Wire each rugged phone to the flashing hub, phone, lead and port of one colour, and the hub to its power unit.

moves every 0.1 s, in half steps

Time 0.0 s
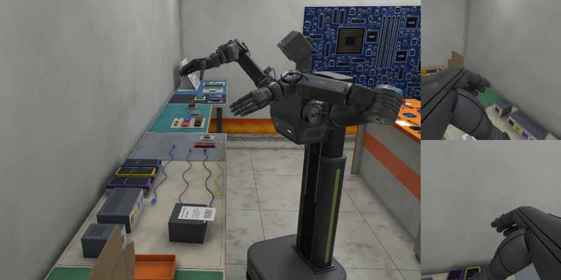C520 R479563616455562436412479542081t513490603i518589604m503590605r489590602l476588586e534547709 L522575524420556520537519591080t513510603i518411604m503411605r489410602l476412586e631570501

R502498502 L502498502
R502496502 L502494502
R502486502e500486500 L502484502e500486500
R502470502e500472500 L502470502e500470500
R502452502e500456500 L502454502e500454500
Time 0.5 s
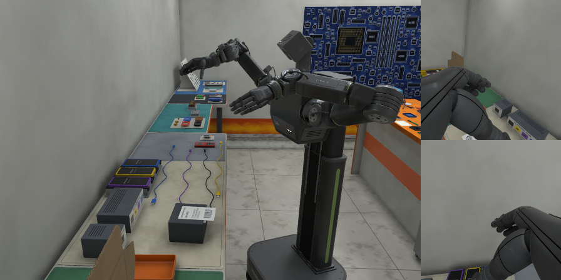C520 R479562616455562436412479542081t513490603i518589604m503590605r489590602l476588586e534546709 L522573524420556520537519591080t513510603i518411604m503411605r489410602l476412586e631568502

R502438502e500446498 L502438502e500442502
R502434502e500442498 L502434502e500438502
R502434502e500440498 L502432502e500436502
R502436502e500440500 L502436502e500438502
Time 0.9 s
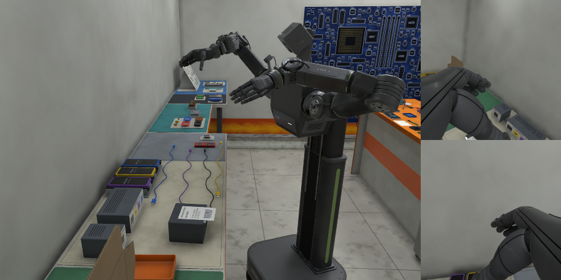C520 R479552616455562436412479542081t513490603i518589604m503590605r489590602l476588586e534537708 L522564524420556520537519591080t513510603i518411604m503411605r489410602l476412586e631559502

R502438502e500442500 L502438502e500438502
R502442502e498444500 L502444502e500442500
R502444502e498444500 L502444502e500444500
R502444502e498444500 L502444502e500444500
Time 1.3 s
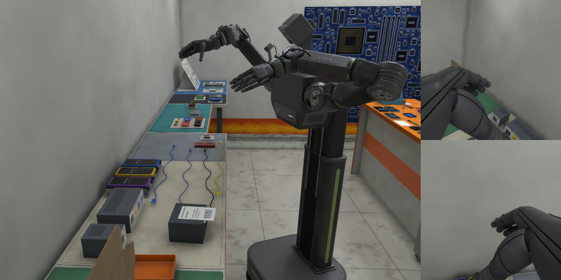C520 R479543616455562436412479542081t513490603i518589604m503590605r489590602l476588586e534528708 L522555524420556520537519591080t513510603i518411604m503411605r489410602l476412586e631550502

R502442502e500444500 L502442502e500442500
R502444502e500444500 L502444502e500444500
R502444502e500444500 L502442502e500444500
R502446502e498444500 L502444502e500446500
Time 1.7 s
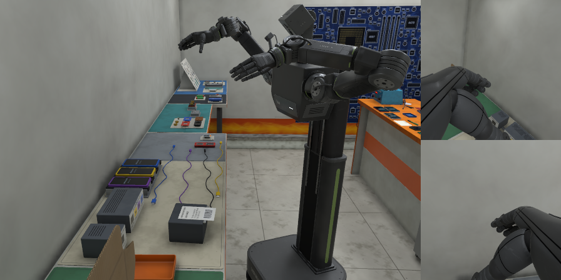C520 R479535616455562436412479542081t513490603i518589604m503590605r489590602l476588586e534520708 L522546524420556520537519591080t513510603i518411604m503411605r489410602l476412586e631541502

R502448502e498444500 L502448502e498446498
R502456502e496446500 L502456502e498452496
R502470504e498462500 L502470502e498466496
Le498480498
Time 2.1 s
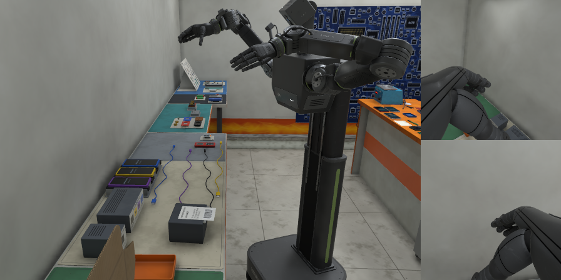C520 R479527616455562436412479542081t513490603i518589604m503590605r489590602l476588586e534511708 L522539524420556520537519591080t513510603i518411604m503411605r489410602l476412586e631534502

hold
R502496502
hold
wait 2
B501503499
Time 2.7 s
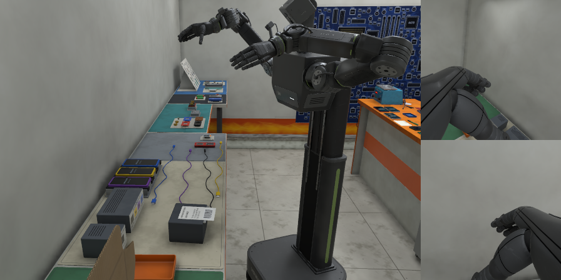C520 R479527616455562436412479542081t513490603i518589604m503590605r489590602l476588586e534510709 L522539524420556520537519591080t513510603i518411604m503411605r489410602l476412586e631533501

B502507498
B504513497
B506518496
B507523495
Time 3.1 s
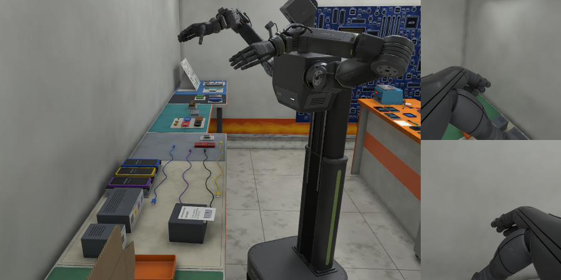C520 R479527613454562436412479543081t513490603i518589604m503590605r489590602l476588586e535510704 L521538521420556521537519591080t513510603i518411604m503411605r489410602l476412586e630533496

B509527494
B510532493
B512537491
B513541490
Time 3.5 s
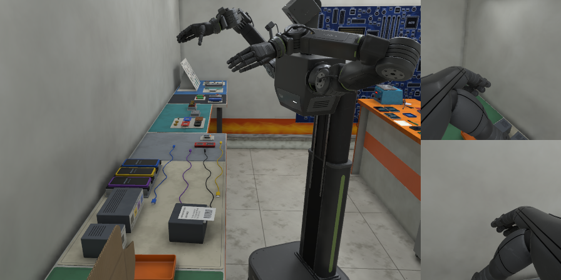C520 R479527602453562437413479545081t513490603i518589604m503590605r489590602l476588586e536510692 L519538509421557523539519590080t513510603i518411604m503411605r489410602l476412586e628533483

B515545490
B516549489
B517553488
B518556487
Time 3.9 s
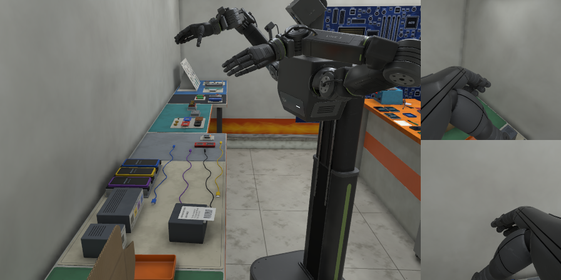C520 R478527586451562439414479548081t513490603i518589604m503590605r489590602l476588586e538510674 L515539491421556525542519589080t513510603i518411604m503411605r489410602l476412586e623533461

B519559486
B520562485
B521564485
B522566485
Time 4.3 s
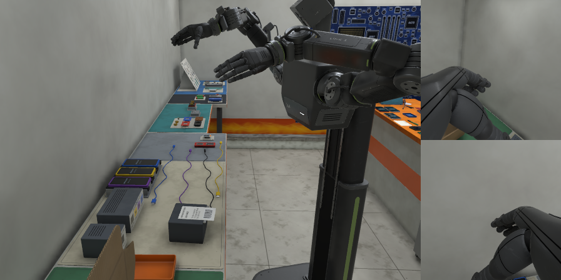C520 R476527565448562441417479551081t513490603i518589604m503590605r489590602l476588586e540510650 L510538469422556528546519587080t513510603i518411604m503411605r489410602l476412586e616533435

B522568484
B523570484
B523571484
B524571484
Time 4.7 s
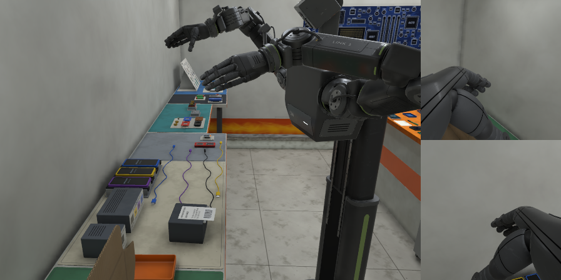C520 R473527541446562443419479555081t513490603i518589604m503590605r489590602l476588586e541510624 L503539443424556532550519585080t513510603i518411604m503411605r489410602l476412586e607533405

B523571483
B524571483
B523571483
B523570484
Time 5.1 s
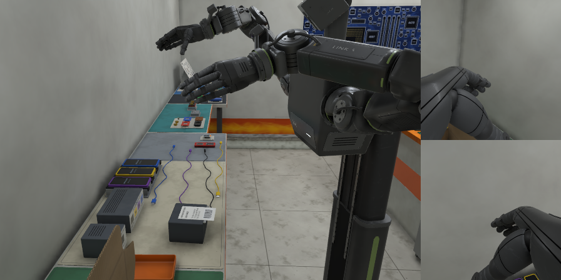C520 R469527516443562446422479559081t513490603i518589604m503590605r489590602l476588586e541510596 L494539418425556536554519582080t513510603i518411604m503411605r489410602l476412586e596533374

B522568484
B522567485
B522565485
B521563485
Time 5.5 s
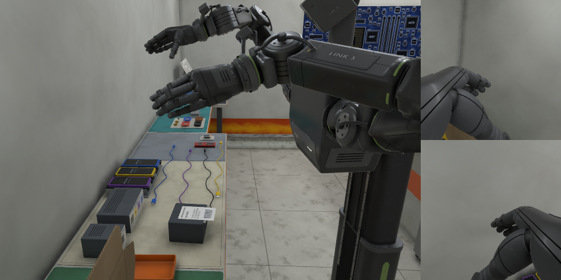C520 R464527493441562448424479562081t513490603i518589604m503590605r489590602l476588586e539510570 L484539394427556539557519580080t513510603i518411604m503411605r489410602l476412586e584533346

B520560486
B518557487
B517554487
B516551488
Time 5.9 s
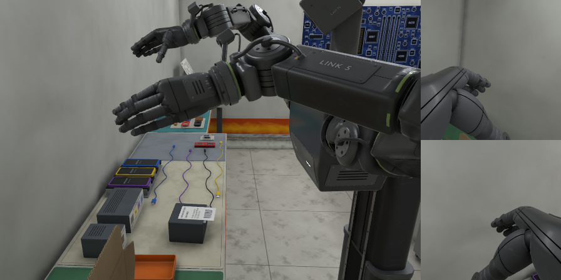C520 R459527474439562451427479565081t513490603i518589604m503590605r489590602l476588586e537510548 L475539374429556542560519577080t513510603i518411604m503411605r489410602l476412586e573533322

B515547489
B514543490
B513539491
B511534492
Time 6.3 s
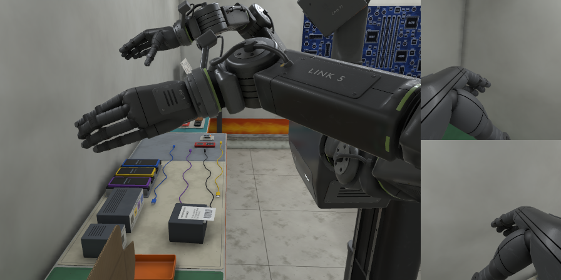C520 R454527459437562453429479567081t513490603i518589604m503590605r489590602l476588586e535510531 L467539359430556544563519576080t513510603i518411604m503411605r489410602l476412586e564533304

B509529493
B508525494
B507520496
L504498504 B505515497
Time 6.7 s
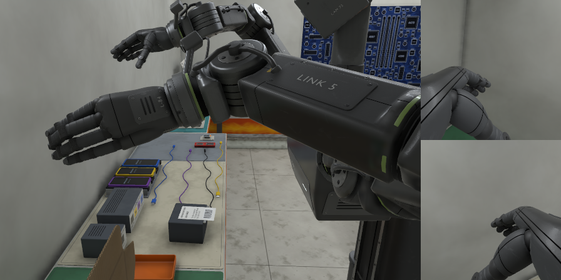C520 R452527451436562454430479568081t513490603i518589604m503590605r489590602l476588586e533510521 L463539350431556545564519574080t513510603i518411604m503411605r489410602l476412586e559533294

B503509498
B501505499
hold
hold
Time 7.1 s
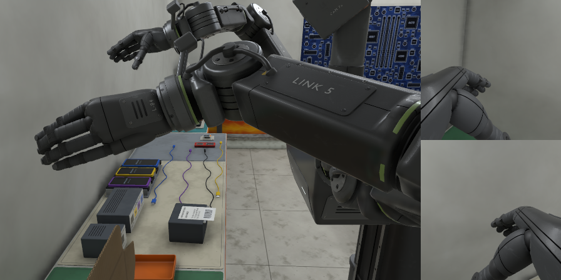C520 R451527449436562454430479569081t513490603i518589604m503590605r489590602l476588586e533511519 L462539348431556545564519574080t513510603i518411604m503411605r489410602l476412586e558533291

hold
hold
hold
hold
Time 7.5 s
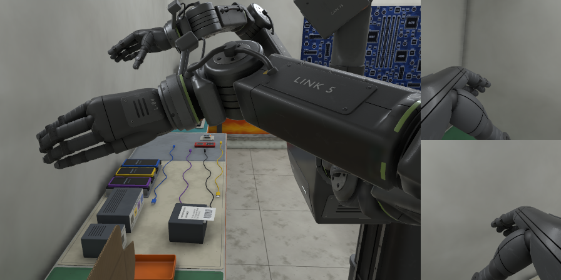C520 R451527449436562454430479569081t513490603i518589604m503590605r489590602l476588586e533510519 L462539348431556545564519574080t513510603i518411604m503411605r489410602l476412586e558533291

Ri499500500m500489500r500496501
Ri497500500m500467492r500476499l501487505
Ri496500500m501452473r501449481l504461502
Ri496500500m502459461r502449459l506446482
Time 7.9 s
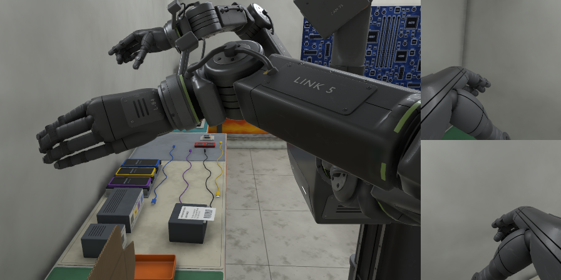C520 R451527449436562454430479569071t513490603i515589604m503558597r489564601l477573591e533510519 L462539348431556545564519574080t513510603i518411604m503411605r489410602l476412586e558533291

Rm502479465r503469456l505459462
Rl503482463
Rr500500489
Rr500501497l500500495
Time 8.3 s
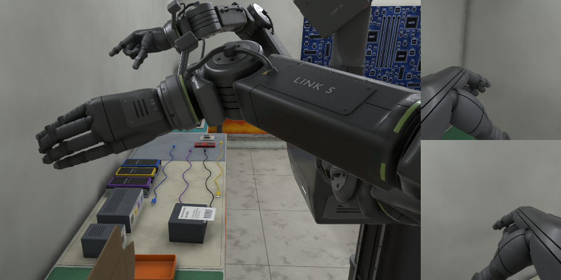C520 R451527449436562454430479569060t513490603i513588604m505537563r492533557l482532553e533510519 L462539348431556545564519574080t513510603i518411604m503411605r489410602l476412586e558533291

R502500502r500500498l501500498
R496506506502498498500r500500499
R483520517506494492500
R464540534511486485500l500500499
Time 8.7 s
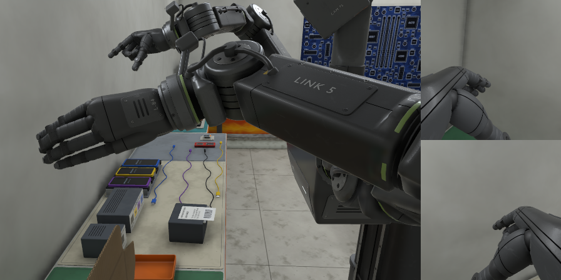C520 R449528450438564454429480567060t513489603i513588604m505537563r492534556l483532551e532511519 L462539348431556545564519574080t513510603i518411604m503411605r489410602l476412586e558533291

R445564555517478479500
R429590580523470477500
R416618605529464476500
R414644631533460478500
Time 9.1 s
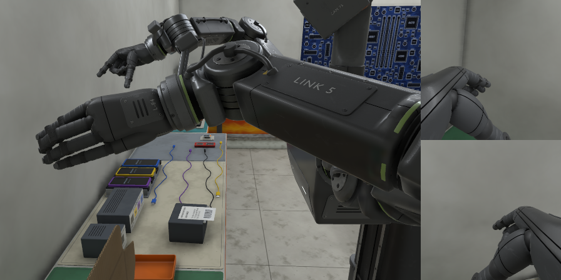C520 R439543462454576454417482553060t513489603i513588604m505537563r492534556l482532550e530520525 L462539348431556545564519574080t513510603i518411604m503411605r489410602l476412586e558533291

R417672659535458482500
R431696684539460488500
R450714707544462493500
R475726724548466497500
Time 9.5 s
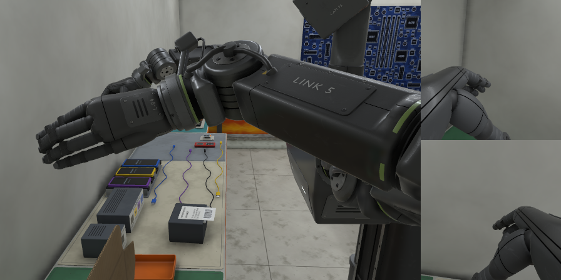C520 R428572489470588463406480529060t513489603i513588604m505537563r492534556l482532550e530536533 L462539348431556545564519574080t513510603i518411604m503411605r489410602l476412586e558533291

R504728730552470501500
R531718729556476503500
R553698715556482503500
R565668690552486501500
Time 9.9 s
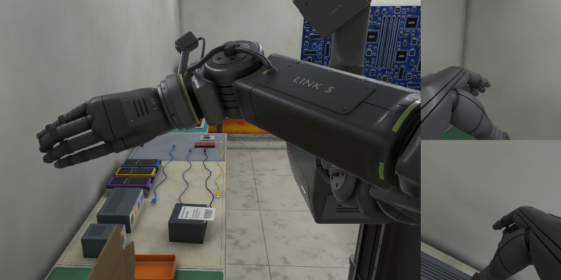C520 R431606524472595484404474510060t513489603i513588604m505537563r492534556l482532550e536551540 L462538349431556545564519574080t513510603i518411604m503411605r489410602l476412586e558533291

R567634656546490499500
R557594615536492498500
R538558570524496499500
R520528535
